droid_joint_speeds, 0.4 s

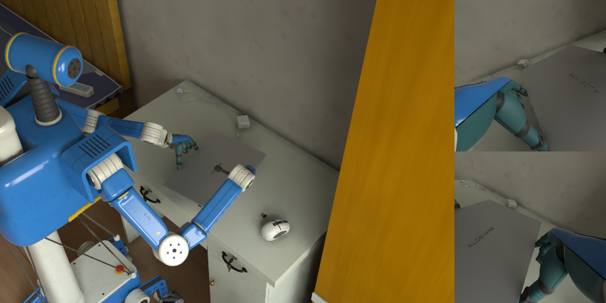R joints 3 44 10 103 64 -72 4, 523 -366 62, -5 34 -94, 99 11 -1, 70, tips -1 -10 120, 10 108 122, 6 44 74. L joints 39 9 -59 105 3 -92 93, 485 -131 56, 7 -33 -94, -97 -23 1, 71, tips 9 12 122, 15 -104 124, 6 -44 75. Torso joints 543. Base. Camera -417 -1240 1523, 50 50 -71, 70 -71 -1

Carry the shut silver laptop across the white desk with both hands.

[0.12, -0.04, -0.13, -0.02, 0.00, -0.02, -0.04, 0.42, 0.000, 0.000, 0.000, -0.002, -0.006, 0.003, 0.000, 0.000, 0.000, -0.10, 0.09, 0.01, 0.16, -0.08, -0.12, 0.09, 0.41, 0.000, -0.002, -0.001, 0.000, 0.000, 0.000, 0.000, 0.000, 0.000, 0.000, 0.000, 0.000, 0.000]
